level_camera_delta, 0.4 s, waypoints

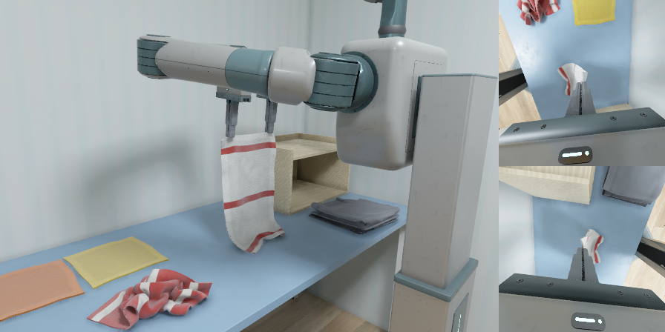R 79 155 1359, -7 99 8, 70 11 -70, 3. L -65 153 1214, -8 99 7, -70 -11 71, 2. Base. Camera 563, 0 22 98, 100 -1 0

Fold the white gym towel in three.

R468431533505500505499 L467431532504500504499 B500500500
